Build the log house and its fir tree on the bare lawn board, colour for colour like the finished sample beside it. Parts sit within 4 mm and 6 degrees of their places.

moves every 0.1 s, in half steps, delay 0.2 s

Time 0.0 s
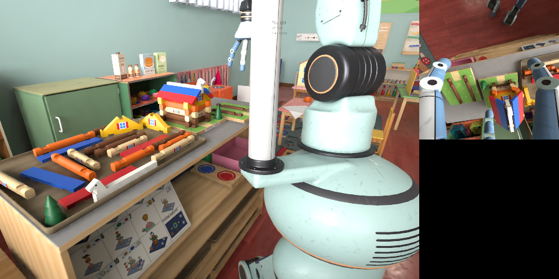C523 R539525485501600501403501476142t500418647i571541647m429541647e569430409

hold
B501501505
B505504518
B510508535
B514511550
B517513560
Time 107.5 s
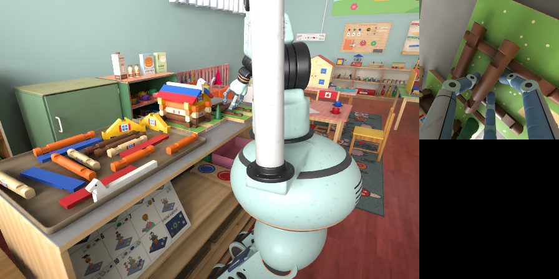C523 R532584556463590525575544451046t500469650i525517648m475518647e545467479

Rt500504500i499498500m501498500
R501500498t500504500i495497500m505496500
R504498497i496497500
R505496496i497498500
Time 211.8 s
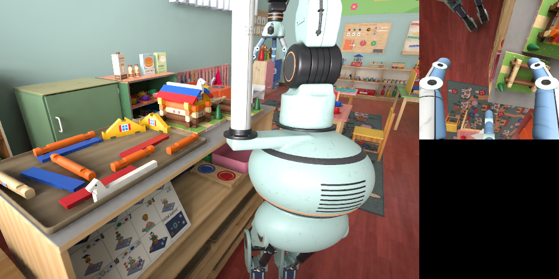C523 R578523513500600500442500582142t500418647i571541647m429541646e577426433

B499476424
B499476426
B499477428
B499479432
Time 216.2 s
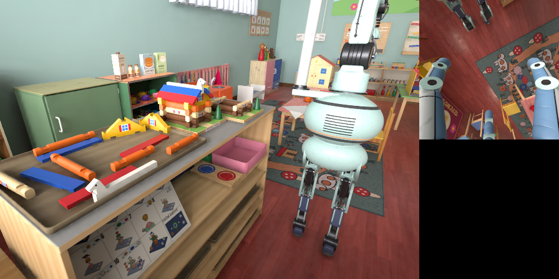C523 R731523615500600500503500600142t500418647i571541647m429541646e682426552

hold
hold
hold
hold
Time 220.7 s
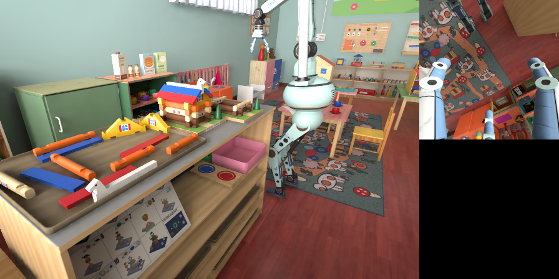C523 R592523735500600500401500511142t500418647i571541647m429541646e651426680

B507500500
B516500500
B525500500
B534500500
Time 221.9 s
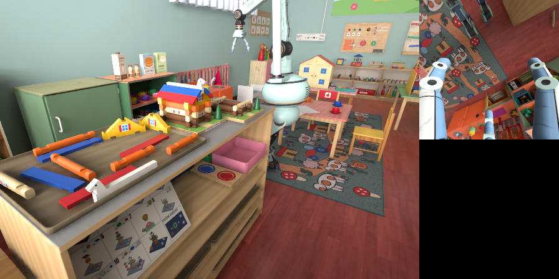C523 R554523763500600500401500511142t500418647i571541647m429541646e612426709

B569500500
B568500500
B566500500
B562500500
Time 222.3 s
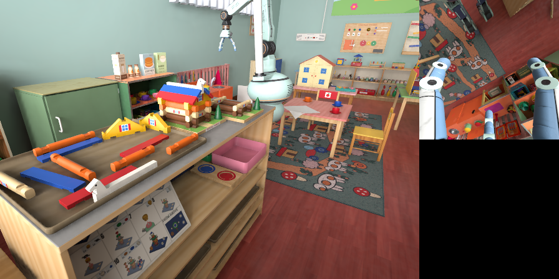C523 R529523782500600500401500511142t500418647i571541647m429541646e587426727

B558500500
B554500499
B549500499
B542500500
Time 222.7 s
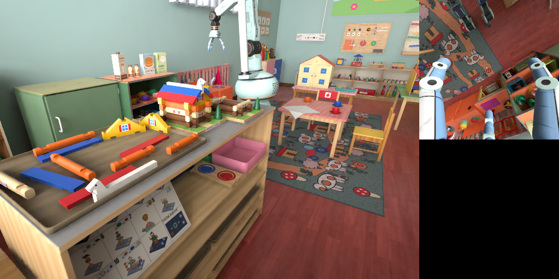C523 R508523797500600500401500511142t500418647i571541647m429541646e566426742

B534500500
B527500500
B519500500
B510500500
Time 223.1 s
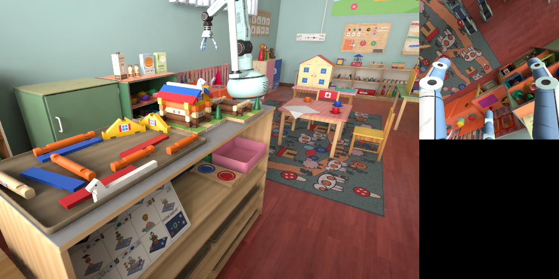C523 R494523807500600500401500511142t500418647i571541647m429541646e553426752

hold
hold
hold
hold
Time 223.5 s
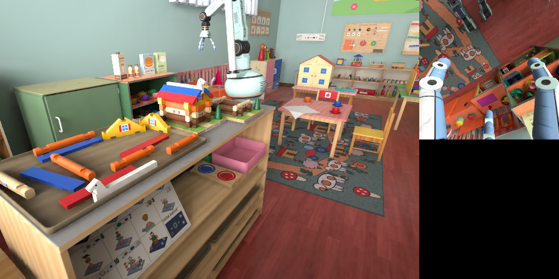C523 R493523808500600500401500511142t500418647i571541647m429541646e551426753

hold
B501500501
B503500505
B507501512
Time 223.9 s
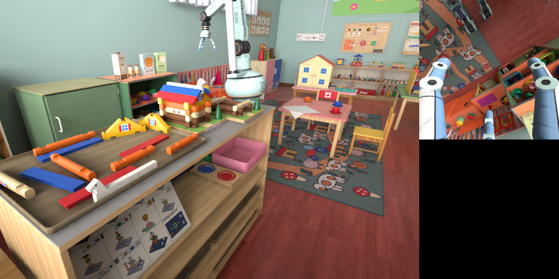C523 R493523808500600500401500511142t500418647i571541647m429541646e551426753

B512501519
B517502525
B520502531
B524503537
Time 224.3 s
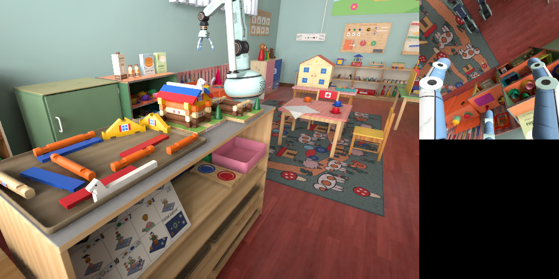C523 R486523807500600500400500506142t500418647i571541647m429541646e547426755

B527503543
B531504549
B534504554
B537505558
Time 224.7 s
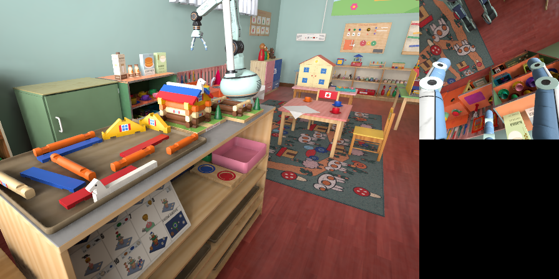C523 R468523802500600500400500493142t500418647i571541647m429541646e536426759

B540506563
B543506568
B545506571
B547507574
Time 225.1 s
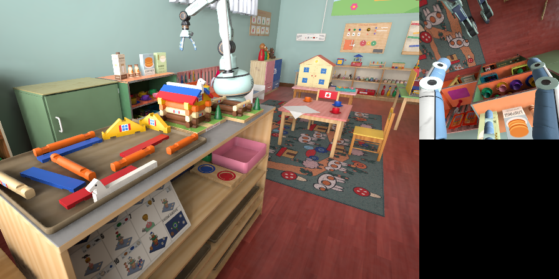C523 R440523790500600500404500471142t500418647i571541647m429541646e518426763

B549507577
B551508580
B551508580
B551508581
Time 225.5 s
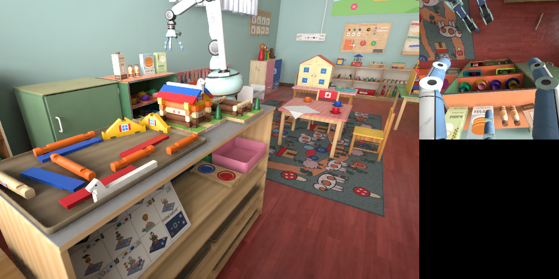C523 R417523773500600500412500452142t500418647i571541647m429541646e496426762

B553508584
B552508583
B552509583
B553509583
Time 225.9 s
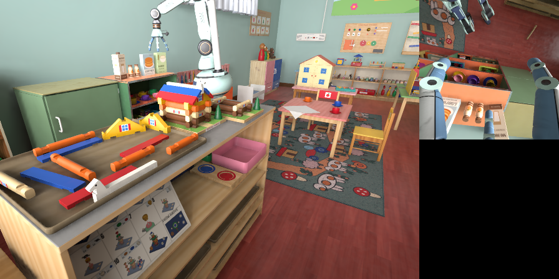C523 R393523747500600500427500432142t500418647i571541647m429541646e473426756

B551508580
B550507579
B548507577
B546507574
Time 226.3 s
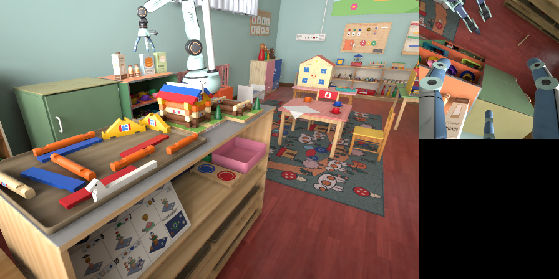C523 R377523711500600500449500414142t500418647i571541647m429541646e453426744

B545507571
B543506567
B540505563
B538505560
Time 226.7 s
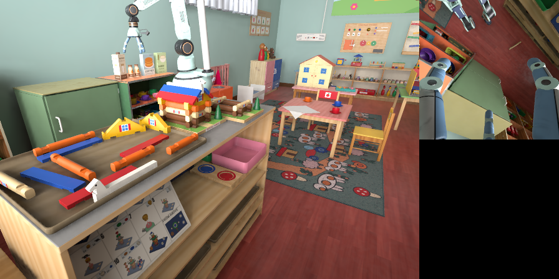C523 R371523685500600500466500406142t500418647i571541647m429541646e438426730

B534505554
B531504549
B528503544
B524503538
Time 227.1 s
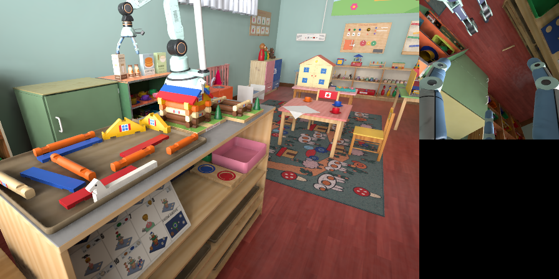C523 R371523661500600500483500401142t500418647i571541647m429541646e429426717

B520502532
B517501526
B512501519
B508501513
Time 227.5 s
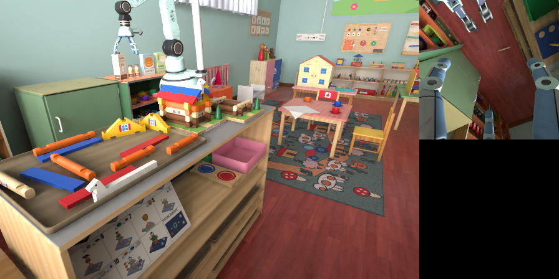C523 R372523647500600500493500400142t500418647i571541647m429541646e425426708

B504501507
hold
hold
hold
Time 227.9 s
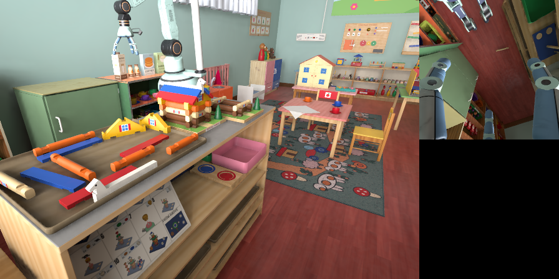C523 R373523644500600500496500400142t500418647i571541647m429541646e424426706

hold
hold
B501500500
B510500500
B524499500
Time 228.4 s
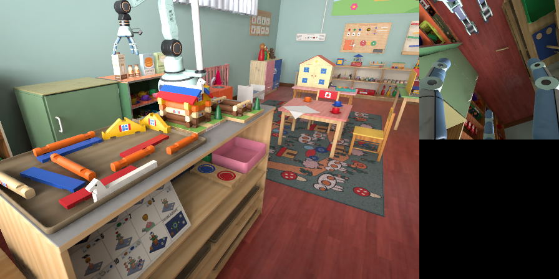C523 R373523644500600500496500400142t500418647i571541647m429541646e424426706

B539499500
B550499500
B555498499
B553498499
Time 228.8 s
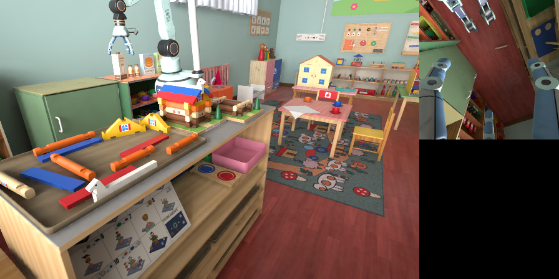C523 R363523629500600500496500400142t500418647i571541647m429541646e416426693

B546499500
B534499500
B519499500
hold
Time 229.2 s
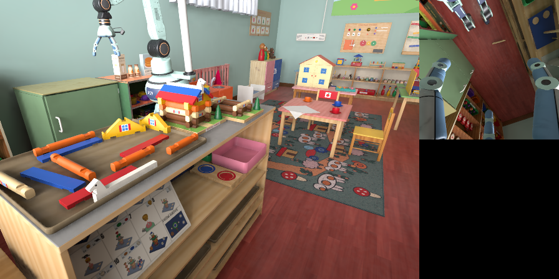C523 R353524614500600501495501400142t500418647i571541647m429541646e404426676

hold
hold
hold
hold
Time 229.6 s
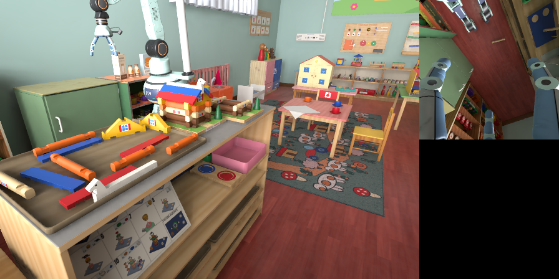C523 R353523614500600500495500400142t500418647i571541647m429541646e403426675

hold
hold
hold
R500506500
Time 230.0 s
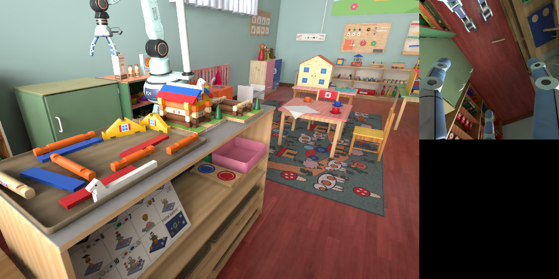C523 R352523613500600500495500400142t500418647i571541647m429541646e403426675

R500514500e500514500
R502522501e502528501
R503530504e502538501
R501534503500500500500e502540501
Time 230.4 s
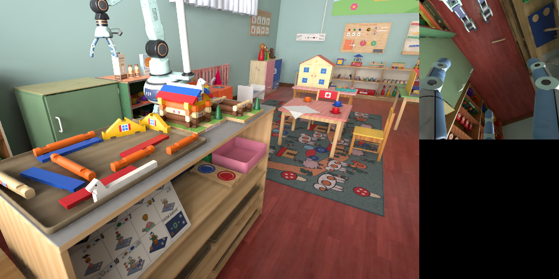C523 R352527613500600501495501400142t500418647i571541647m429541646e403429675

R498544499e498542499
R499550497e499544497
R501544498e500542500
R500540500e502542501
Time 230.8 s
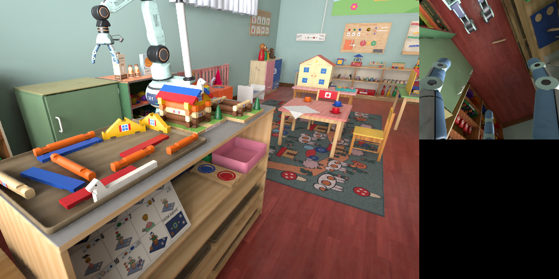C523 R353536614500600501495501400142t500418647i571541647m429541646e403438675

R498540499e500540500
R498540499e500540500
R498538499e500540500
R500540500e500538500
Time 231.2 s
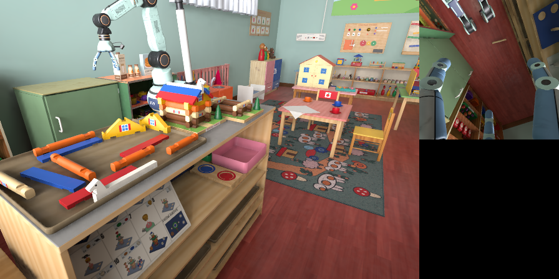C523 R352545613500600501495501400142t500418647i571541647m429541646e403448675

R500540500e500538500
R501540498e500538500
R501542498e501540498
R498544499e499540497
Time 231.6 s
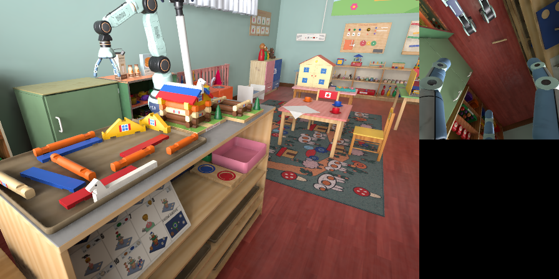C523 R352554613500600501495501400142t500418647i571541647m429541646e403456675

R498540499e501540498
R500538500e502540501
R500540500e501542498
R498542499e501542498
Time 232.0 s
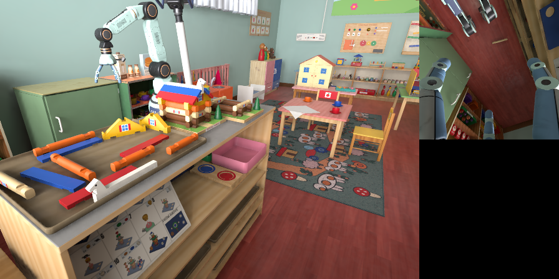C523 R352564613500600501495501400142t500418647i571541647m429541646e403465674

R498544499e501544498
R500540500e502544501
R500542500e503544499
R500538500e503542499
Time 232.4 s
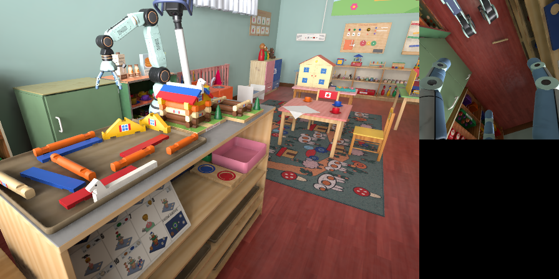C523 R352574613500600501495501400142t500418647i571541647m429541646e403475674

R500536500e504542502
R500540500e503542499
R500540500e503540499
R502538501e504540502
